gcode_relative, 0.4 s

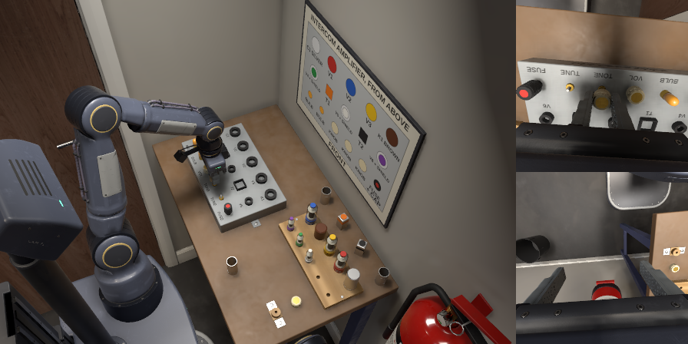R 329 -300 222, 0 0 -100, -3 100 0, 110. L 372 363 88, 0 0 -100, -2 100 0, 26. Camera 166 -464 1224, 23 56 -80, 92 -39 0

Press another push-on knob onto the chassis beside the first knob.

T2 G91 G1 X-0.3 Y-0.3 Z-10.7 A0.0 B0.0 C0.0 S0.4
